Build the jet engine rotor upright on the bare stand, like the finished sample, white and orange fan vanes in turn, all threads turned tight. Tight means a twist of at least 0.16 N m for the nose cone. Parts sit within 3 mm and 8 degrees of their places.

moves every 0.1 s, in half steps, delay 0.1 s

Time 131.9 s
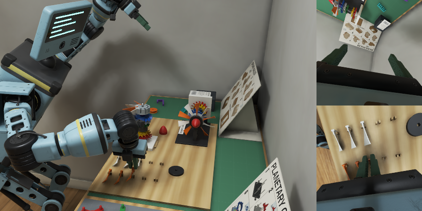C523 R481664493507594533598500479008e404627456 L489562620571570508489500599110e416571665

R506432580
R506436584e547474526
R505436586
R505434586502498501500
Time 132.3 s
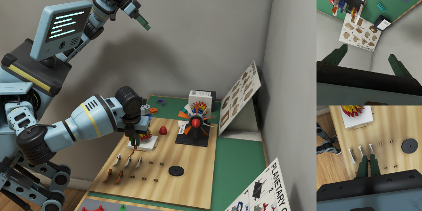C523 R483649508507594533598500479008e413623461 L489562621571570508489500599110e416572665

R508434585
R508438585
R508436585
R507438582
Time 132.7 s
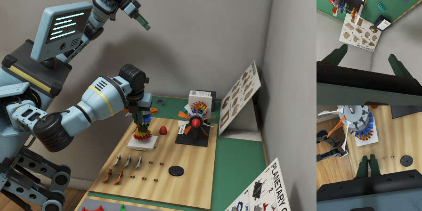C523 R484635527507594533598500480008e424617470 L489562620571570508489500599110e416572664

R506442580
R505460565
R504482545
R502508521
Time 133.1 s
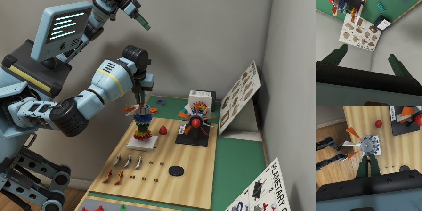C523 R486623543507594533598500480008e433611481 L489562621571570508489500599110e416572664

R503522508
R502520501
R500506500
hold
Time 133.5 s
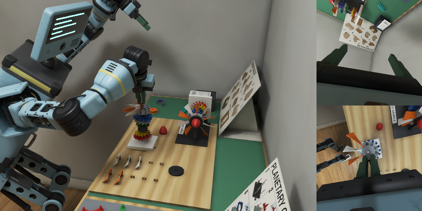C523 R486626546507594533598500480008e434612482 L489562620571570508489500599110e416572664

hold
hold
R500504500500502500500
R498508499
R498512499500502500500
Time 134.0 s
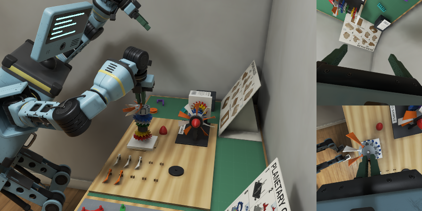C523 R486626546507594533598500479008e434612482 L489562620571570508489500599110e416572664

R500510500
R500510500
R499510502500502500500
R497510501500514500500e495498493
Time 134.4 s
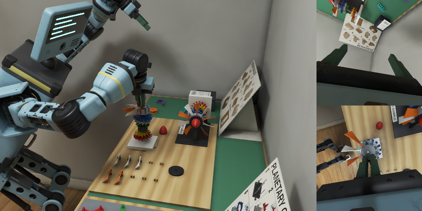C523 R486628546507594533598500478008e433613481 L489562620571570508489500599110e416572664

R497506501500526500500e488494487
R495504502500534500500
R495504502500536500500
R496502503500538500500
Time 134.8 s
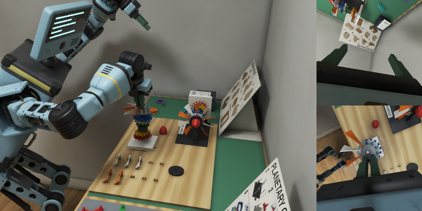C523 R485630546514594531591500460008e431612479 L489562620571570508489500599110e416572665

R496502503500538500500
R495502502500538500500
R495500502502538501500
R496500503502534501500
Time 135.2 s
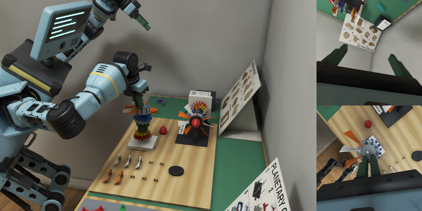C523 R484630547523594526577499436008e430612478 L489562621571570508489500599110e416572665

R498500504499528502510
R499500502499516502509
R499498502500506500500
hold
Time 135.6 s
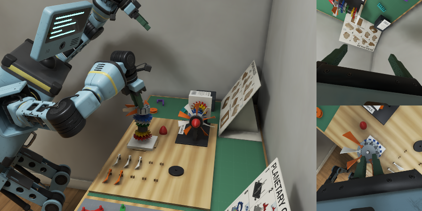C523 R484630548526594522564500424017e430611478 L489562621571570508489500599110e416572665

hold
hold
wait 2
R500486500500496500500
R499468497500492500500
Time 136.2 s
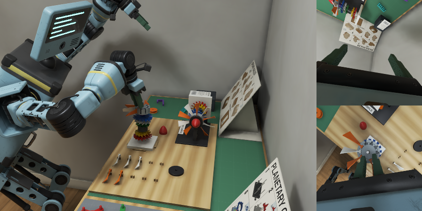C523 R484629548526594522565500424017e430610478 L489562620571570508489500599110e416572665

R500448487500486500500
R501438471500480500521
R504450448500478500500e487482491
R506474431500478500500e478494477
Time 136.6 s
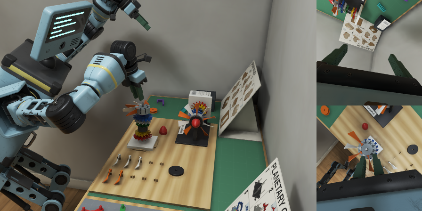C523 R484618543523594525573500432026e430607479 L489562621571570508489500599110e416572665

R505500433500480500500
R504518448500484500500
R504522466498488499500
R502522479498492499500
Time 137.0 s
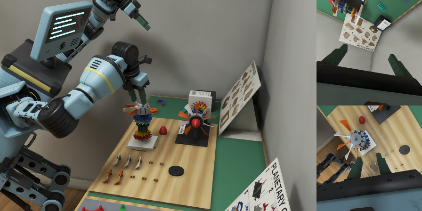C523 R485619531519594528582500442038e425609474 L489562620571570508489500599110e416572665

R502538474500488500500
R504560462500482500500
R502582456500478500500
R502594461500476500500
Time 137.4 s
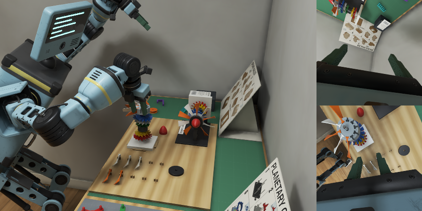C523 R485629524517594530588500452038e422614469 L489562620571570508489500599110e416572665

R502600465500474500500
R500602469500474500500e473532477
R501600471500476500500
R501592476500478500500
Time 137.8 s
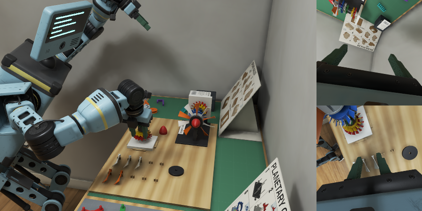C523 R486651517510594533595500469038e417622464 L489562620571570508489500599110e416572665

R500570482500484500500
R499542488500490500500
R499518493
hold
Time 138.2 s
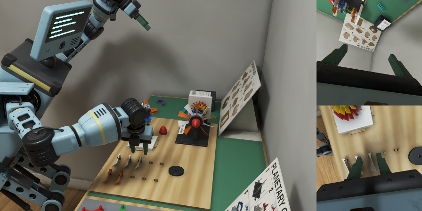C523 R486664513507594534598500480038e414627462 L489562620571570508489500599110e416572665

R500500500500500500500
hold
R501500503500500500481
R501506507
R503512513
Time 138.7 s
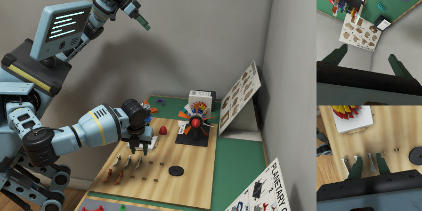C523 R486664513507594534598500480029e414627462 L489562620571570508489500599110e416572665

R503520515
R503524515
R503524511
R502518505
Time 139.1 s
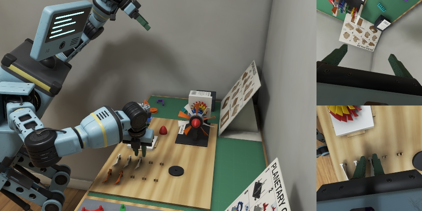C523 R486669516507594533598500480019e416629463 L489562620571570508489500599110e416572665

R501510503
hold
hold
R500500500500500500481
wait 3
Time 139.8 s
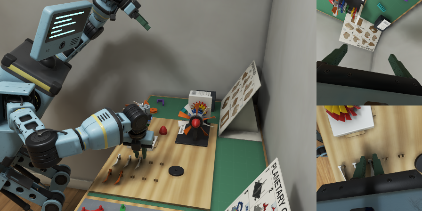C523 R487670517507594533598500480019e416629463 L489562620571570508489500599110e416572665

hold
hold
hold
hold
R500486500
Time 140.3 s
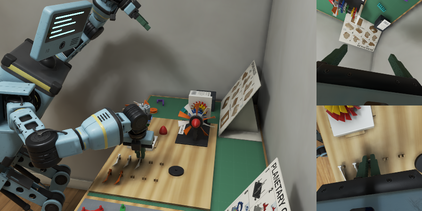C523 R487670517507594533598500480008e416629463 L489562620571570508489500599110e416572665

R500468500
R499442506
R500420513
R501406521e520464515
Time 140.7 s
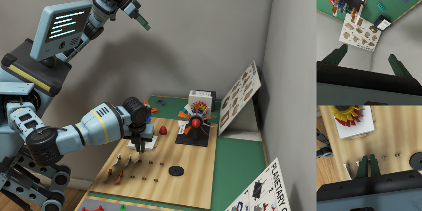C523 R486661518507594534598500480008e416628463 L489562620571570508489500599110e416572665

R500404527
R499404533
R499406542
R498414553
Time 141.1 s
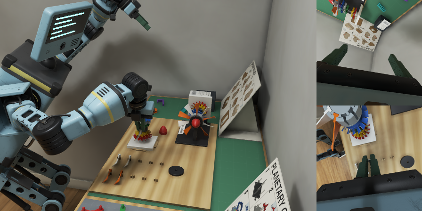C523 R486641524507594534598500480008e422620468 L489562620571570508489500599110e416572664

R498424564
R498436573
R498448578
R498470564
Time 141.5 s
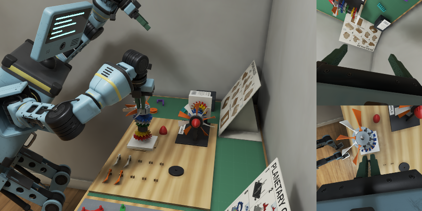C523 R486624540507594533598500480008e431611479 L489562620571570508489500599110e416572664

R500490545
R500512522e505496507
R501522507
R500516500
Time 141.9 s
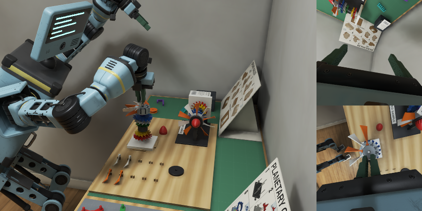C523 R486624546507594533598500480008e433610482 L489562620571570508489500599110e416572664

hold
hold
R500502500500498500500
R500504500
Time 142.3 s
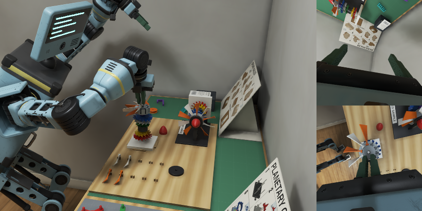C523 R486625546507594533598500480008e433610482 L489562620571570508489500599110e416572665

R500508500499498497500
R500508500
R500508500
R500510500
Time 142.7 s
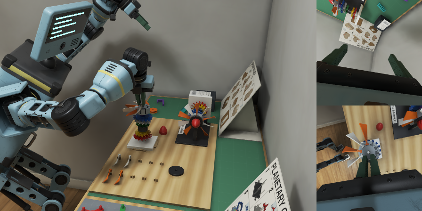C523 R486627546508594533598499481008e433611481 L489562620571570508489500599110e416572665

R500510500
R500508500500504500500
R500508500500512500500
R497506501500522500500
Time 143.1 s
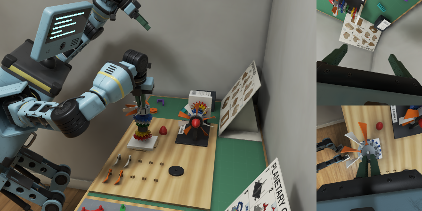C523 R486629546508594533598499479008e433612481 L489562620571570508489500599110e416572665

R495506502500530500500
R496504500500536500500
R496504503500536500500
R496502503500536500500
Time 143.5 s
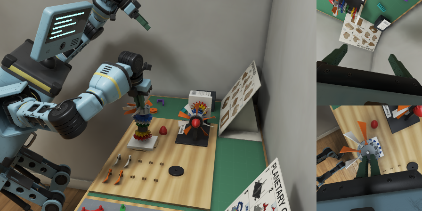C523 R485630547516594530590498457008e431612479 L489562620571570508489500599110e416572665

R496500503500536500500
R496498503500536500500
R496500503500534500500
R496500503500530500500
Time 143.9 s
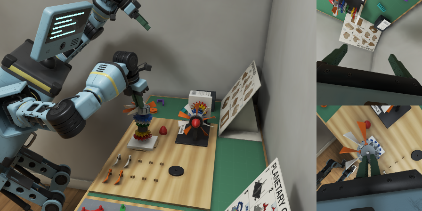C523 R485630547524594525576498435008e430611478 L489562620571570508489500599110e416572665

R497500501500524500510
R499500502500514500509e496492498
hold
hold
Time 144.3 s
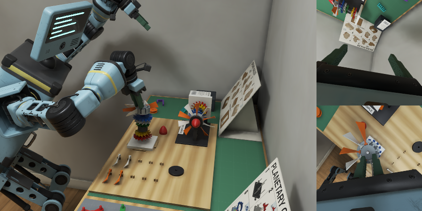C523 R484630548527594521565498424017e430609478 L489562620571570508489500599110e416572665

hold
hold
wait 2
R500484500500496500500
R499468497500492500500
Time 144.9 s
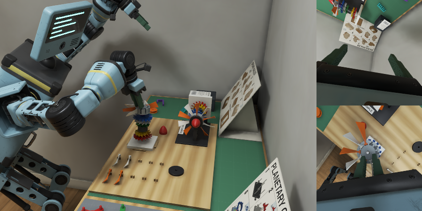C523 R484630548527594521566498425017e430610478 L489562620571570508489500599110e416572665

R497458489500488500500
R493464474500486500521
R487488446502482501500
R481516418500480500500
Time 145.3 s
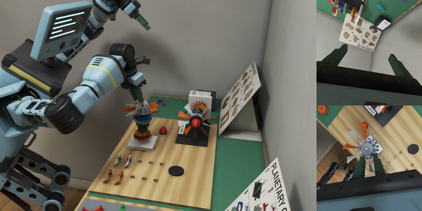C523 R483622544525594524572498431029e429607478 L489562621571570508489500599110e416572665

R478530403500478500500
R478532399500476500500
R477540400499476502500e437528447
R478548403499476502500e436524454
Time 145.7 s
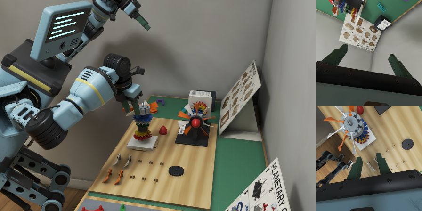C523 R478629523520594528583499444038e418614466 L489562620571570508489500599110e416572665

R479558409500474500500
R481566414500474500500
R481576423500474500500
R484584431500476500500
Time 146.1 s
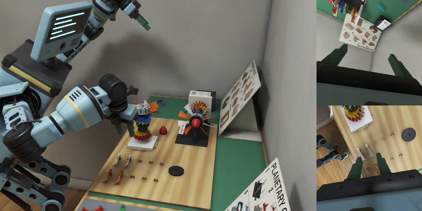C523 R474642504514594532592500461038e405621457 L489562620571570508489500599110e416572664

R486588439499476502500
R488586449499478502500
R491566464500484500500
R494542477500490500500
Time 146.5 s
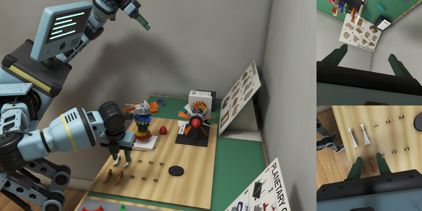C523 R470661491507594534598500478038e394626452 L489562620571570508489500599110e416572664

R497520487
hold
R500500500498500499500
hold
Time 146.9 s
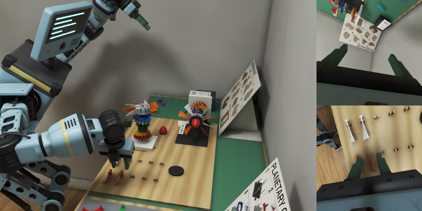C523 R470664489506594534598500480038e393627452 L489562620571570508489500599110e416572665

hold
R501506507500500500481
R503512513
R502520514502500501500
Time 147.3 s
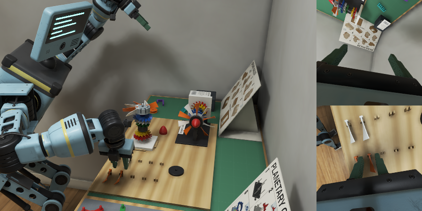C523 R470665490507594533598500480023e393627452 L489562620571570508489500599110e416572664

R502524514
R501524512
R501518507
R501510503
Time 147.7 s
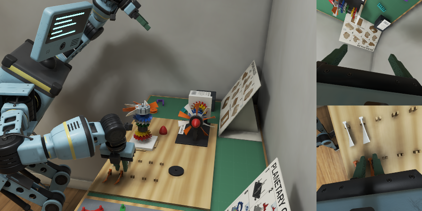C523 R470669493506594534598500480019e394627452 L489562620571570508489500599110e416572664

hold
R500500500
R500500500500500500481
hold
hold
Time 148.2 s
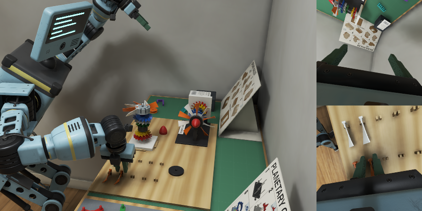C523 R470670493506594534598500480014e394628452 L489562620571570508489500599110e416572664

hold
hold
hold
R500486500
R501468503
